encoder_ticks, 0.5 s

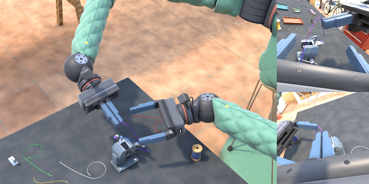R joints 103 60 -105 98 -14 45 104, 827 -224 936, 14 94 -30, 98 -17 -7, 2. L joints 94 23 -101 116 1 -59 -83, 778 -189 908, 83 -54 -12, -54 -84 0, 110. Torso joints 442. Camera 1305 327 1724, -52 -51 -68, -70 72 0
3215,2725,853,3163,1886,2558,3233,2,3122,2308,903,3367,2060,1373,1109,110,442

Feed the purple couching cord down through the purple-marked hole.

3142,2728,903,3141,1959,2566,3155,6,3118,2305,902,3359,2054,1379,1110,110,442
